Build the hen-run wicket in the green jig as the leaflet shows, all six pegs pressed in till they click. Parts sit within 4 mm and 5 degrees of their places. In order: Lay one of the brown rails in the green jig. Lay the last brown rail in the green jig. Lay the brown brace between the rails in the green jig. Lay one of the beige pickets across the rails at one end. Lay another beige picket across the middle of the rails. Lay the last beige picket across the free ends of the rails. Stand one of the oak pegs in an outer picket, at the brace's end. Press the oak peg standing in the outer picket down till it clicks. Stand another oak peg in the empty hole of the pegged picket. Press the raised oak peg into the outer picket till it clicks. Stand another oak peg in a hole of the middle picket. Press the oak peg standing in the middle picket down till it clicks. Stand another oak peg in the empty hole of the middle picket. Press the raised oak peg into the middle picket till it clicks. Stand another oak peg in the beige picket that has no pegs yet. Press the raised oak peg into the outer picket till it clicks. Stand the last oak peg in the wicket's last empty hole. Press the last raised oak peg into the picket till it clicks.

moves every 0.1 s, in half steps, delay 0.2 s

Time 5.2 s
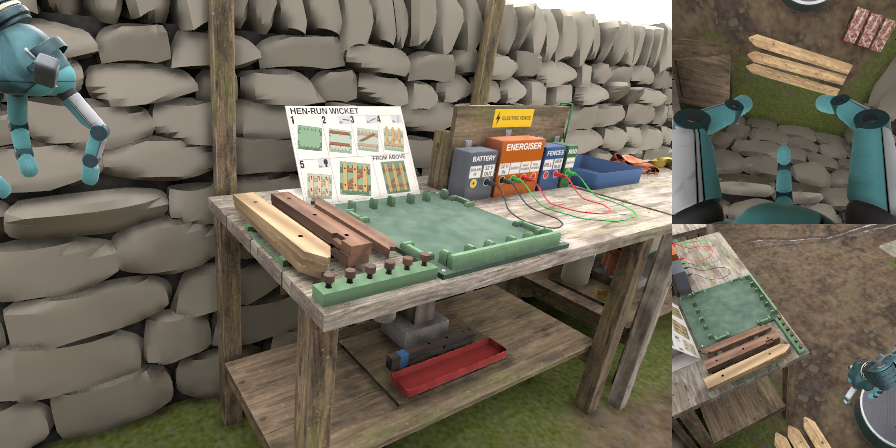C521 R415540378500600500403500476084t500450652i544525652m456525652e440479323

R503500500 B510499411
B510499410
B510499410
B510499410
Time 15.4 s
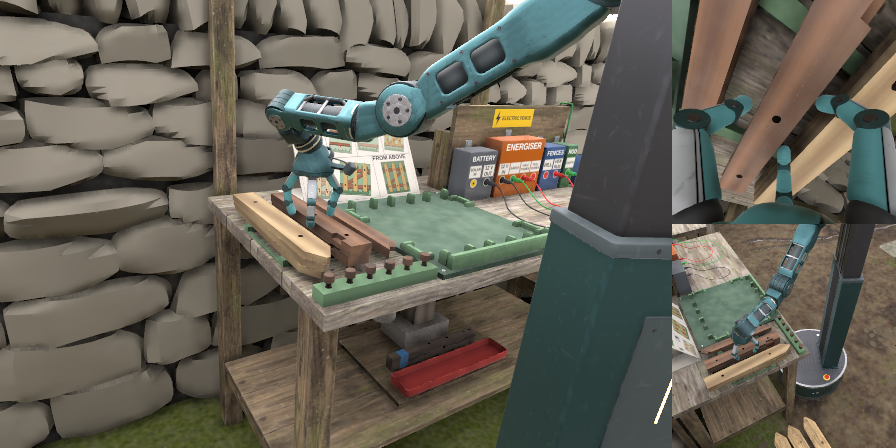C521 R487587489500600500415500447083t500450652i543525652m457525652e528521445

Rt500502500i496498500m504498500
Rt500506498i493496498m507496498
Rt500510498i489494497m511494497
Rt500510498
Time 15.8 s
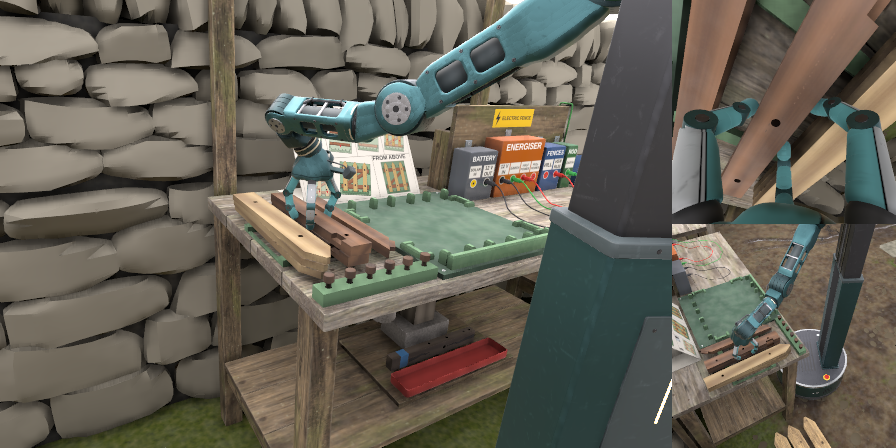C521 R487589489500600500415500447067t500457653i536521653m464521653e528521445

Rt500513498i490494498m510494498
R501498501500502500500t500512498i492494498
R501488510499510501500i493494498m508494498
R500474521498520504500i494495498m507494498
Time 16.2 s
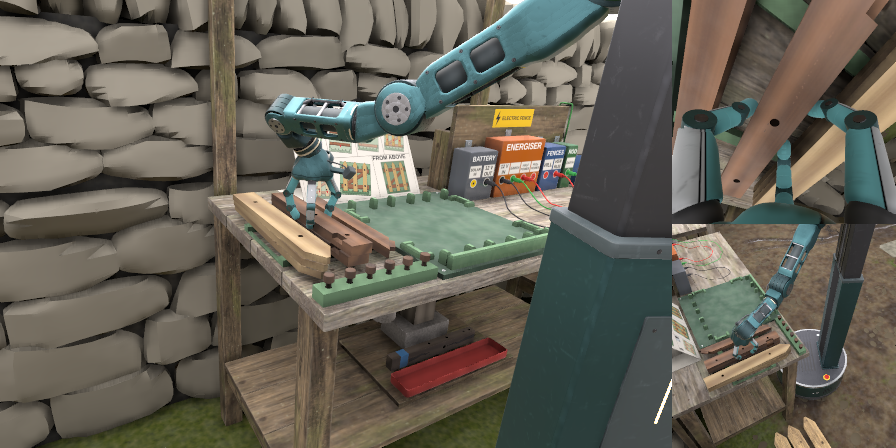C521 R487589489500600500415500448062t500457652i533519652m467519652e528521445

R500458535497534508500i495495498m506494498
R504450543495544510500t500513497i495494498m506494498
R505454553497556514500i495494498m505493498
R507466556499562517500i496494499m505493498
